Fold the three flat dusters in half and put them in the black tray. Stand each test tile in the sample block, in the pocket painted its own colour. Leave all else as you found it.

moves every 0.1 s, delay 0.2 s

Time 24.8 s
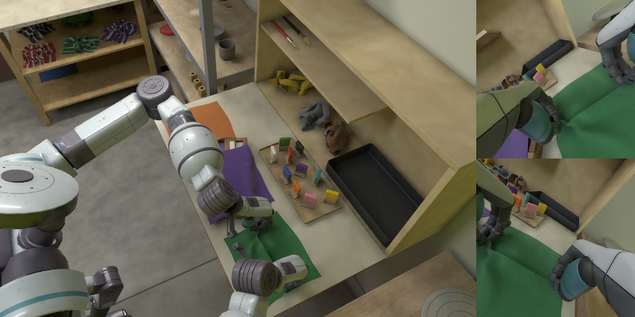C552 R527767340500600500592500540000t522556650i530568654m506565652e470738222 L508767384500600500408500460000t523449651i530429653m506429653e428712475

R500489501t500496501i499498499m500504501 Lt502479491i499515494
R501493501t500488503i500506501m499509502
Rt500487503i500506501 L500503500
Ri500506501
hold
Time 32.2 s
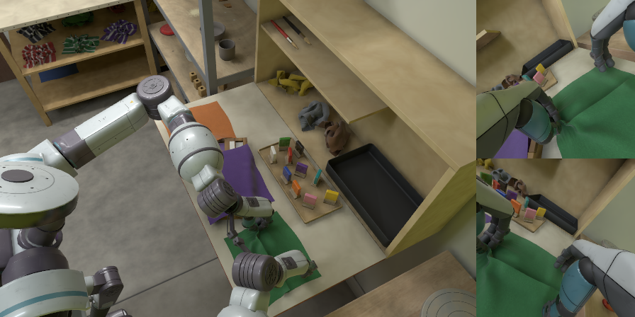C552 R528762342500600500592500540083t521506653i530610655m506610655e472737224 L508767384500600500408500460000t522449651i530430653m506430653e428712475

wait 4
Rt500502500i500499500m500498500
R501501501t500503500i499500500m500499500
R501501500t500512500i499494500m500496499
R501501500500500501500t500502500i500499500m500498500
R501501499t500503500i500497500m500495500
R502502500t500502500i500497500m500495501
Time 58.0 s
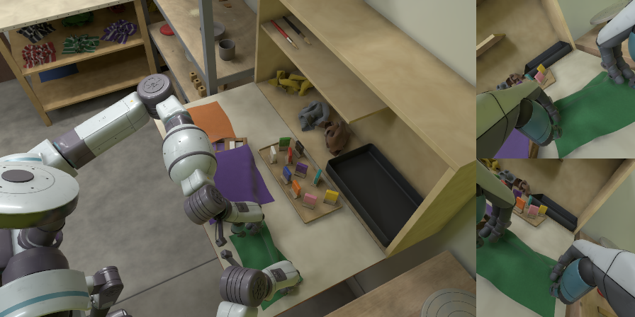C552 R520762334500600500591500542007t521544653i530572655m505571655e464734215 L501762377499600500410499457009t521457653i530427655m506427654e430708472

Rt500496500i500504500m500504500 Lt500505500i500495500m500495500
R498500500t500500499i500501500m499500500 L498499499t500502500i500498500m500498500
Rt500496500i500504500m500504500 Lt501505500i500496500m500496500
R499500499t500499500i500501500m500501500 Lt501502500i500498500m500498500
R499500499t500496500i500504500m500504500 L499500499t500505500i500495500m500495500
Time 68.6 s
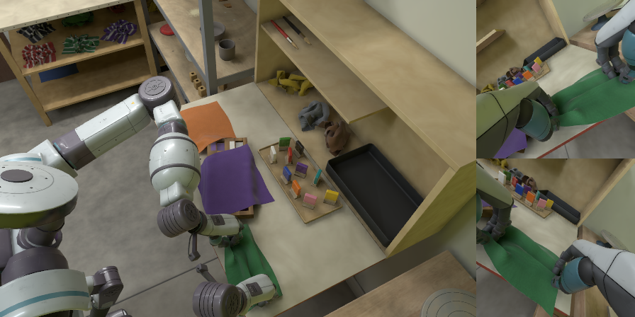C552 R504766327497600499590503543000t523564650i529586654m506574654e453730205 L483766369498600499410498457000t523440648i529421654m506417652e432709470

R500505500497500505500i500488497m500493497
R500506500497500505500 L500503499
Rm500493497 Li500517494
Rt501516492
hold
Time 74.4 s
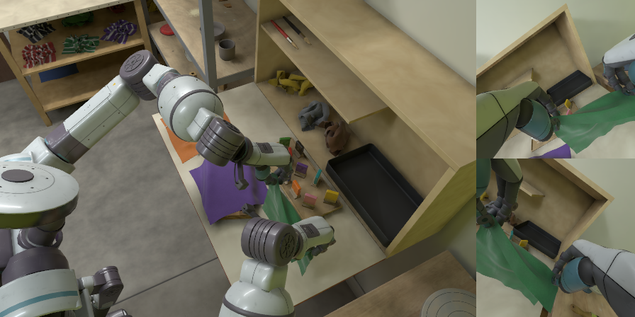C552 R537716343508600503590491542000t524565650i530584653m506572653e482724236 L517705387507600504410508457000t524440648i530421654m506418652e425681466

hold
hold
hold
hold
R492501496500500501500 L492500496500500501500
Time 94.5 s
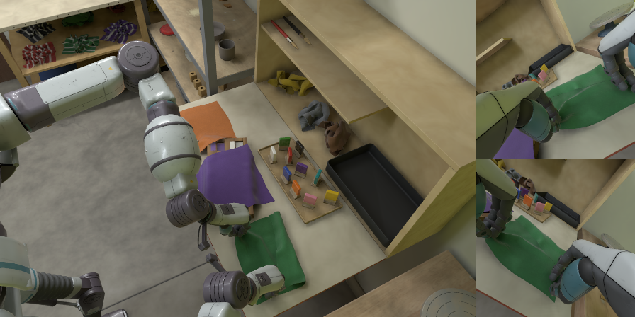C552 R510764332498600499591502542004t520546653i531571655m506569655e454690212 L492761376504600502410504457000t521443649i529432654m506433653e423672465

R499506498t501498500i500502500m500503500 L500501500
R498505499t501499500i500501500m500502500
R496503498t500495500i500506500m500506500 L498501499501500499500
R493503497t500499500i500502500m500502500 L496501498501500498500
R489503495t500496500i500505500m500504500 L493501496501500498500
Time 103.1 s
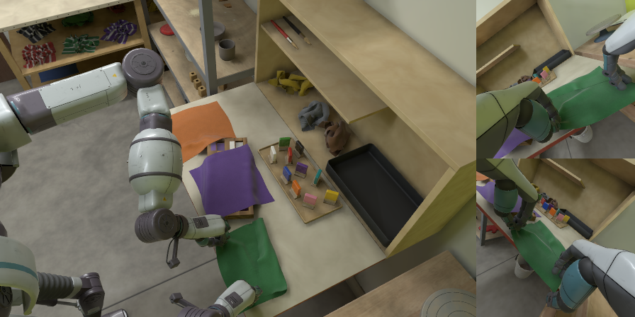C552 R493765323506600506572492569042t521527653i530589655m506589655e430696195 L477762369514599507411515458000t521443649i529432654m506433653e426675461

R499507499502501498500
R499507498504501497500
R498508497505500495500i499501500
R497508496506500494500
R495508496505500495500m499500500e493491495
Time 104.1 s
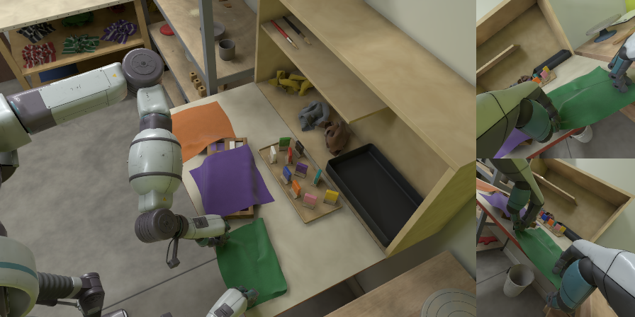C552 R492768322521596521567471568044t521527653i529591655m505592654e424689191 L477763369514599507411515458000t521443649i529432654m506433653e426675461

hold
Rm501492499
R500504500499500501500i500499500m501493499
Rm501493499
Rm501493499
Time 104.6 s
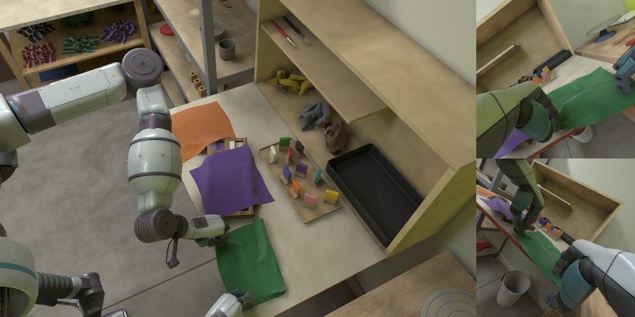C552 R491769322526593526565463566043t521527653i530589654m505592655e413700189 L477762369514599507411515458000t521443649i529432654m506433653e426675461

R499504499t500501500m501495499
R499504500501500500500i500501500m500498499e493510500
R500504500503500498500t501506499i500497500m500497499e484521501
R500504500504500497500t501514498i500492499m500494499e478528502
R501503500503501497500t501516497i500490499e479528503
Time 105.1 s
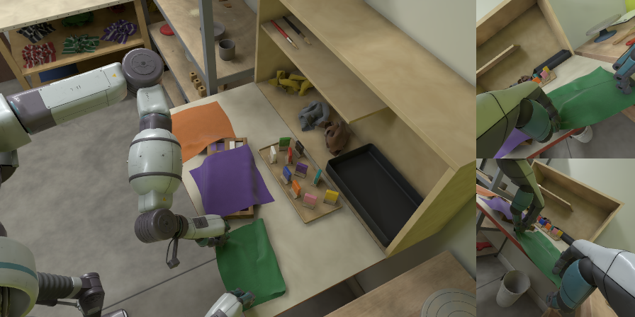C552 R491769322527593527565462566042t521528653i530589654m506591654e412702189 L477762369514599507411515458000t521443649i529432654m506433653e426675461

R501503501503501497500t502520495i500485497m500491498
R501503501504500497500t501516495i500486496m500491498e481525505
R501504501504500497500t501515495i500484496m500491498
R501504500503500497500t501510497i500486496m500493499e481524506
R501503500i500487497m500494499e487518505
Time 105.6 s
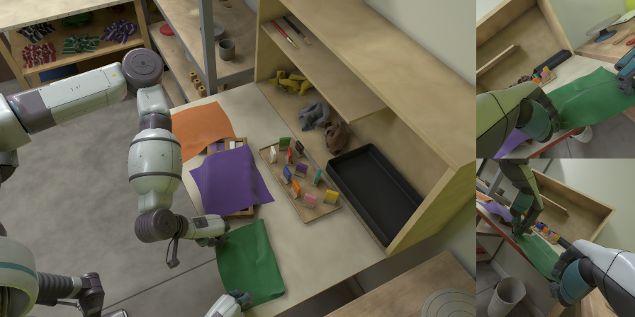C552 R491769323532589533562454563011t523550648i530580653m506582652e402714190 L477762369514599507411515458000t521443649i529432654m506433653e426675461

R501503501t500504499i500488497m500495499e493513504
R501502502500500500500t500503500m500496500e498508503
R501502502t499500501i500492498e498507503
R501501502t499497502i500495499m500499501e498507503
R501501502t499494503i500498500m500501501e499507503
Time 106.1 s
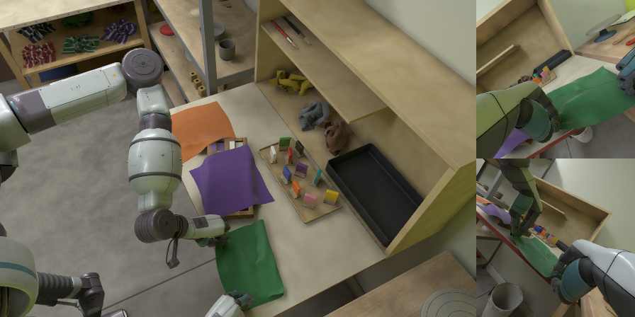C552 R492768323535586536561450561000t524556647i530574652m506575652e396722192 L477762369514599507411515458000t521443649i529432654m506433653e426675461

R501500502499501502500t499491504i500501501m500502502
R501498501498501502500i500501501
R501497501498500502500i500500501m500501501
R501498501498500502500t500501500i500498500m500499500
R500498501t500503499i500497500m500498500
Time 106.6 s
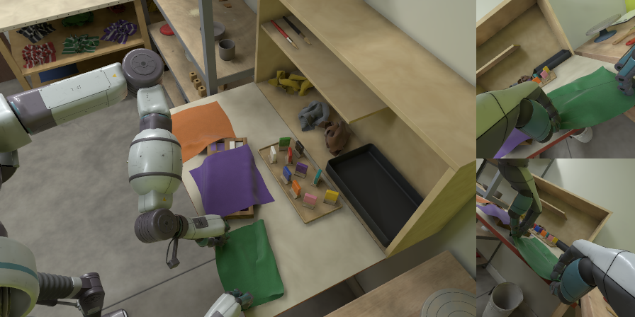C552 R492768324535587535562451562006t522548651i530573653m506575653e396724193 L477762369514599507411515458000t521443649i529432654m506433653e426675461

R500498500499500501500t500497501i500502501m500500501
R500498500t499500502i500500501m500498501
Rt499499502i500498501m500496501
R500500500499500501500t500503501i500496500m500495500
Rt500505500i500495500m500494500
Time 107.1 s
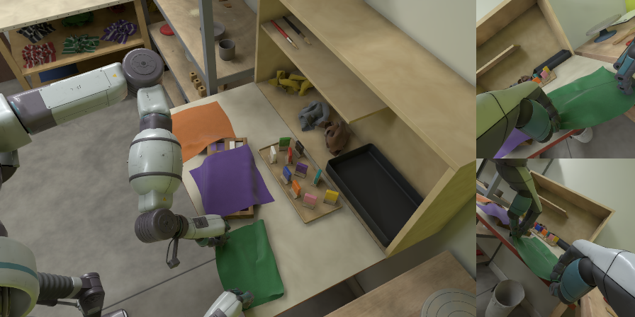C552 R492767324533589533562454563007t522546653i530573654m506574654e399721192 L477762369514599507411515458000t521443649i529432654m506433653e426675461

R500499500t500506500i500495500m500494500
Rt500505500i500495500m500495500
Rt500506499i500494499m500494499
R500500500i500492499m500494499
Rt501512496i499492497m501496498
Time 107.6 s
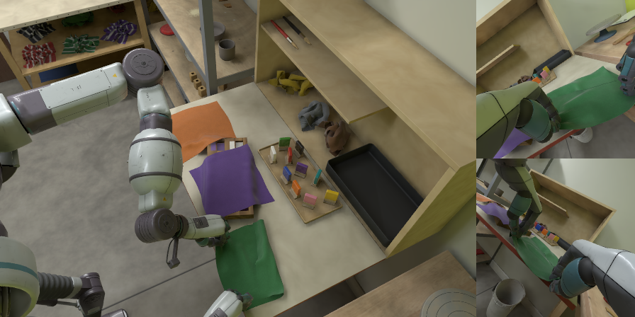C552 R492767324532589532563455563000t521549654i530568655m505567655e400721192 L477762369514599507411515458000t521443649i529432654m506433653e426675461

Rt502523492i499485494m501493496
Rt504533486i498479490m501489494
hold
Rm501490495
hold
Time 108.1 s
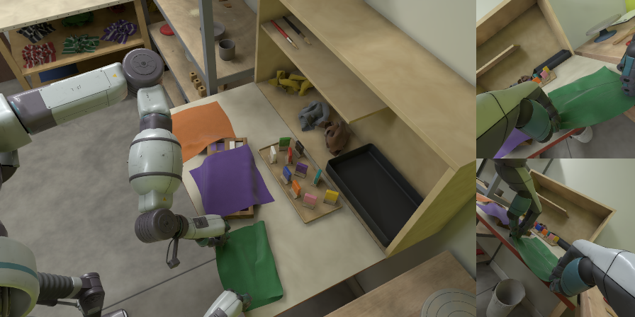C552 R492766324532589532563455563000t520552654i531566655m506564654e400720192 L477762369514599507411515458000t521443649i529432654m506433653e426675461

R500500500
R500497500499500501500
R500494500497500503500
R501489501497500503500
R501487501497500503500
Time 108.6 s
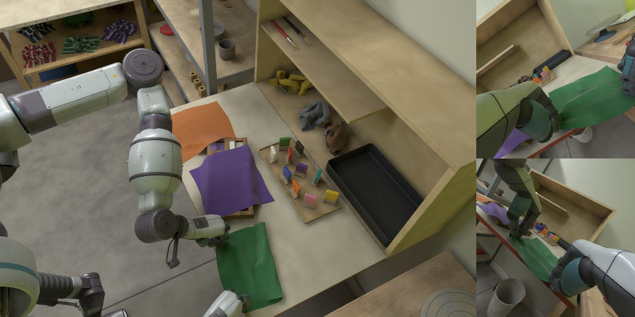C552 R492766324531590531563456564000t520552654i530566655m506563654e401720192 L477762369514599507411515458000t521443649i529432654m506433653e426675461

R501487501497500503500
R501490500497500503500
R500494500
hold
hold
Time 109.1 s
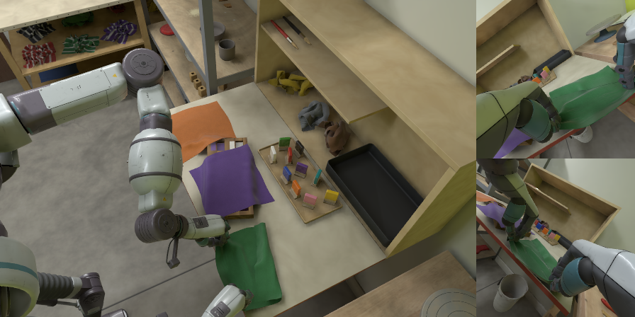C552 R493761324526593527565463566000t520553654i530566655m506563654e409711190 L477762369514599507411515458000t521443649i529432654m506433653e426675461

hold
R504493502499502501500 L502492501
R508486504498503503500 L505485502
R512479507497504504500 L507478504500500499500
R513478507496504504500 L508476505e497482504
R514475507496504504500e527489509 L509473505e497479504
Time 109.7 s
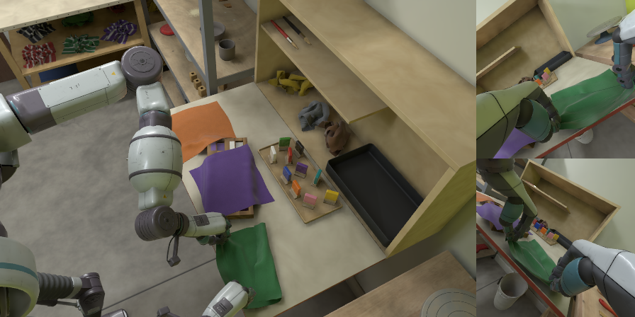C552 R494757325525594524568465565000t520553654i530566655m506563654e412709191 L478759369514599507411515458000t521443649i529432654m506433653e425674461

R514473507497504504500e524496510 L509471504e497479504
R514473508497504504500e523502512 L509472504e497482504
R515473508497503503500e524504514 L510471504500500499500
R516473509497503503500 L511471505
R516475509497503503500 L511473506
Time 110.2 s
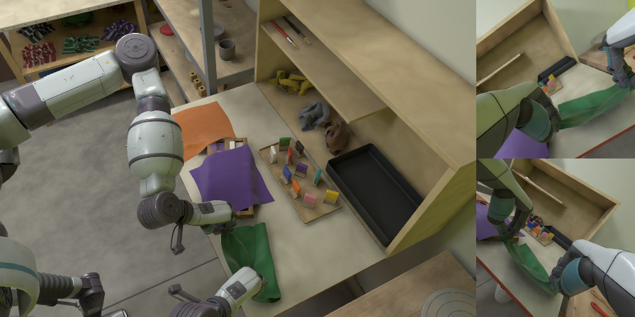C552 R501744328520597517574474562000t520553653i530566655m506563654e425705195 L483745371514599507411516458000t521443649i529432654m506433653e424665464

R518473510498504503500 L514472507501500499500e495482504
R520472510499504502500 L516471508e494481505
R522471512499504500500 L519470510e494481503
R525469513500504499500 L523469512500500499500e493483505
R528468515500505500500 L527468514e493482504
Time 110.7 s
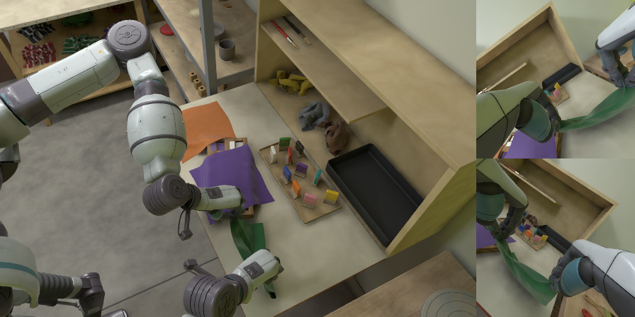C552 R510731332516598512579479558000t520553653i530566655m506562654e438711205 L490731375516598508411518458000t521443649i529432654m506433653e421656466

R530467516500505500500 L530468516e493484504
R532466518500505500500 L532467517e493484504
R532467518500504499500 L532467518500500499500e494486503
R531469518500504499500 L532468517e496486500
R530468516500504499500 L532468517
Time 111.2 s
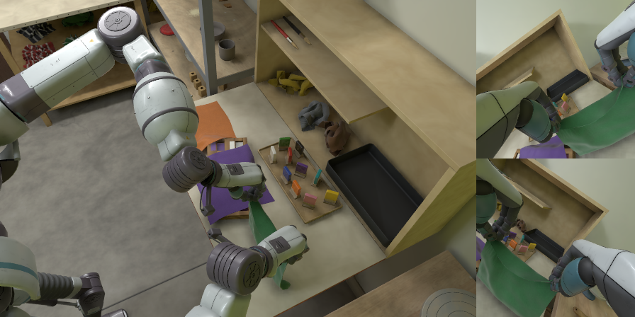C552 R525715340517598511583480551000t521553653i530566655m506562654e453717222 L504715382517598508411518458000t521443649i529432654m506433653e418647468

R529471516500505500500 L530471516
R527473514499505500500 L528475515501500498500
R525475514500505499500 L526476514
R521478512500504499500 L522478512e499492498
R515484508500503499500 L516484508e499492498
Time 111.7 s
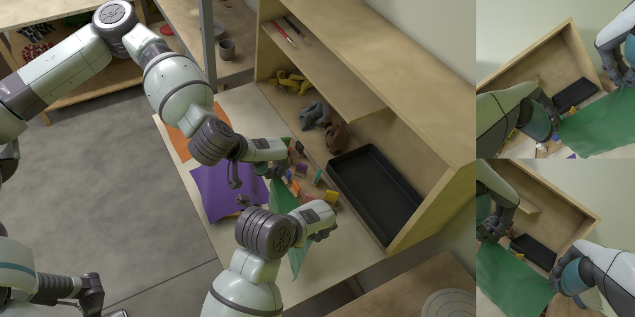C552 R539700348518598509587480545000t521553653i530566655m506562654e468715241 L519700390518598509411520458000t521443649i529432654m506433653e417642467

R508491504 L508491503
hold
hold
hold
hold
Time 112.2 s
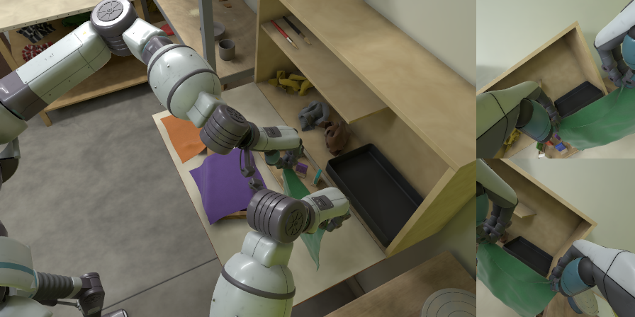C552 R545695351519598508588479542000t521553653i530566655m506562654e473712248 L525695393519598509411520458000t521443649i529432654m506433653e417640466

Re500497497
Re500486489
Re500475482
Re500470479
Re499470480
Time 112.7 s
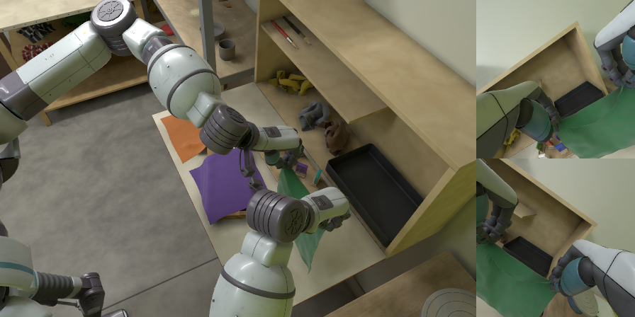C552 R545695351519598508588479542000t521553653i530566655m506562654e473710247 L525695393519598509412521458000t521443649i529432654m506433653e417640466

Re498471481
Re498471484
Re498473486
R500500499e498474487
Re497474487
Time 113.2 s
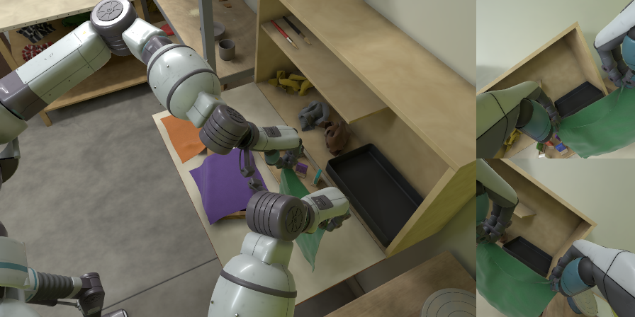C552 R545695351519598508588479542000t521553653i530566655m506562654e473695238 L525695393519598509412521458000t521443649i529432654m506433653e417639466

Re498476491
R500499500e497475490
Re498475493
R500499500e497476492
Re497477493
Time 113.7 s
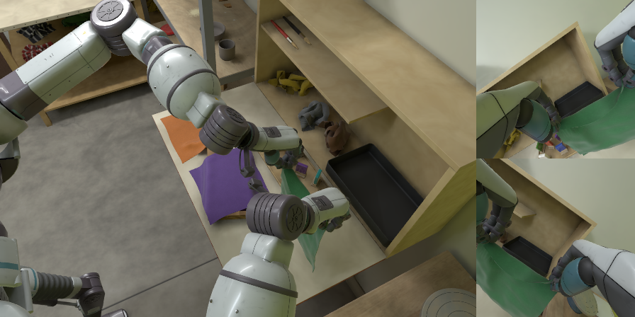C552 R545695351519598508588479542000t521553653i530566655m506562654e472683232 L525695393519598509412521458000t521443649i529432654m506433653e417640466

Re497478494
R500499500e497478495
Re497478496
Re497478496
Re497479497
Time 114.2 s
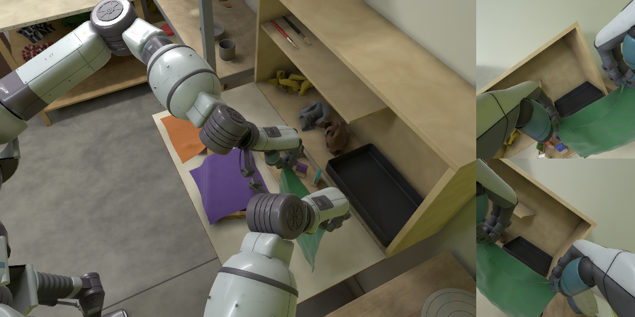C552 R545695351519598508588479542000t521553653i530566655m506562654e471671229 L525695393519598509412521458000t521443649i529432654m506433653e417639466

Re497479498
Re497478499
Re498483500
R500500500500501500500
hold
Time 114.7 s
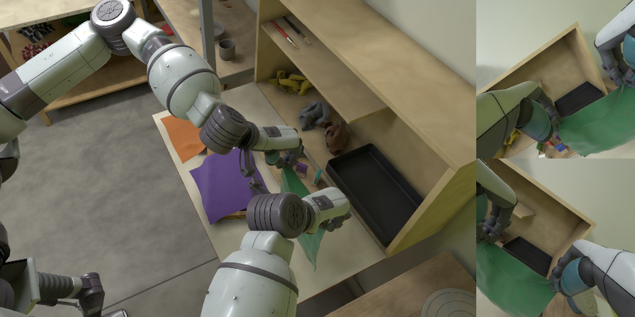C552 R545695351519598508588479542000t521553653i530566655m506562654e469660228 L525695393519598509412521458000t521443649i529432654m506433653e417639466

hold
hold
R500499500
L500499500
R500498500e500501499 Le500502501
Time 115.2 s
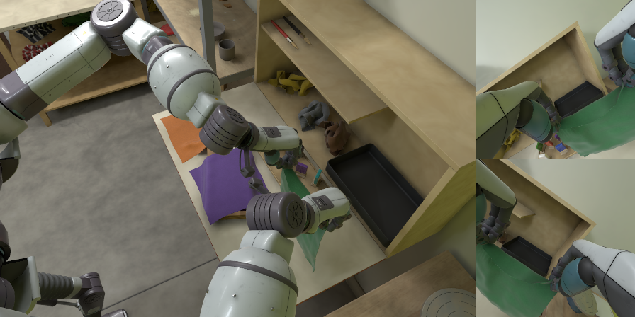C552 R545695351519598508589479541000t521553653i530566655m506562654e469658228 L525695393519598509412521458000t521443649i529432654m506433653e417640466

Re501504499 L500499500e500504502
Re501507499 Le501506503
R500499500e502509499 L500498500e501506502
Re502510500 Le502507503
Re503512500 Le502508503
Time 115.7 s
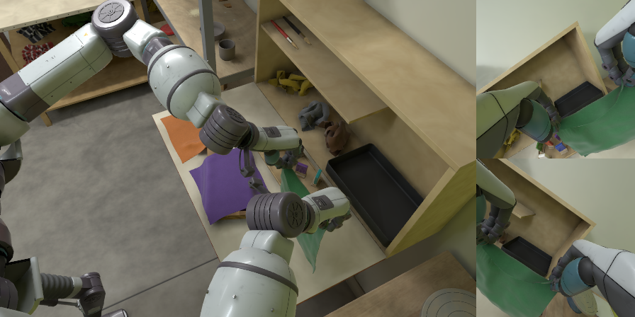C552 R545695351519598508589479541000t521553653i530566655m506562654e469660228 L525695393519598509412521458000t521443649i529432654m506433653e417641467

Re503514500 Le502510502
Re503514501 Le502511502
Re503515501 Le502512502
Re503516501 Le501512501
Re504517502 Le502514501
